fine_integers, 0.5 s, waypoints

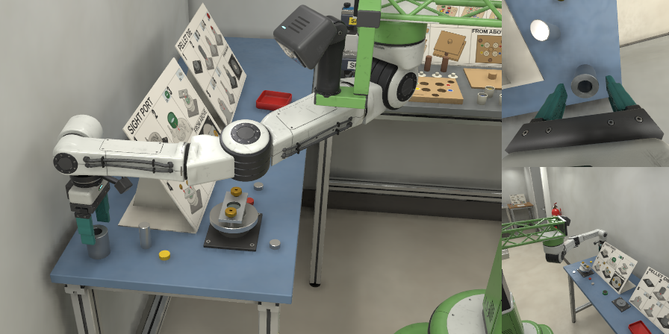R 917 278 71, 0 0 -100, 0 100 0, 71. Base. Camera 386 1272 886, 16 -84 -52, -98 -19 0
91679,27821,7123,1,-31392,29,7111,0,0,0

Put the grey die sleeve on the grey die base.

91763,27774,4807,1,-31419,-1,6400,24,29,5
